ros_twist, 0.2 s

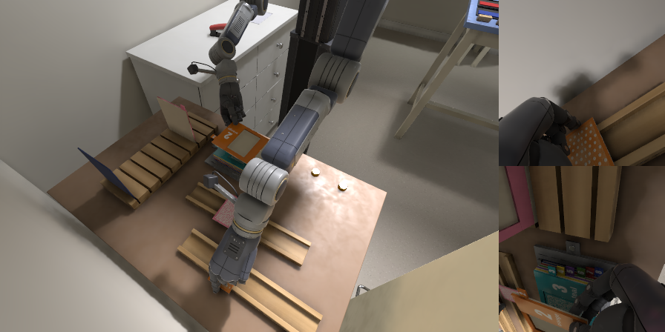R 354 13 86, 51 86 -2, 9 -7 -99, 0, tips 14 39 124, 23 54 125, 5 54 125, -10 43 56, -22 42 51. L 660 263 22, 0 0 -100, -99 -16 0, 58, tips 15 3 124, 15 -95 127, 6 -44 71, -10 -40 63, -22 -39 57. Base. Camera 742 383 571, -48 -38 -79, -63 77 1

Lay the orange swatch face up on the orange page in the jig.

right_twist: {linear: {x: -0.002, y: 0.002, z: -0.003}, angular: {x: 0.00, y: 0.00, z: 0.00}}
right_gripper: {position: 0.000}
right_thumb: {thumb_x: 0.000, thumb_y: 0.000, thumb_z: 0.000}
right_index: {index_x: 0.000, index_y: 0.000, index_z: 0.000}
right_middle: {middle_x: 0.000, middle_y: 0.000, middle_z: 0.000}
right_ring: {ring_x: 0.000, ring_y: 0.000, ring_z: 0.000}
right_little: {little_x: 0.000, little_y: 0.000, little_z: 0.000}
left_twist: {linear: {x: 0.000, y: 0.000, z: 0.000}, angular: {x: 0.00, y: 0.00, z: 0.00}}
left_gripper: {position: 0.043}
left_thumb: {thumb_x: 0.000, thumb_y: 0.000, thumb_z: 0.000}
left_index: {index_x: 0.000, index_y: 0.000, index_z: 0.000}
left_middle: {middle_x: 0.000, middle_y: 0.000, middle_z: -0.006}
left_ring: {ring_x: 0.000, ring_y: -0.005, ring_z: -0.001}
left_little: {little_x: 0.004, little_y: -0.005, little_z: -0.004}
cmd_vel: {linear: {x: 0.000, y: 0.000}, angular: {z: 0.00}}
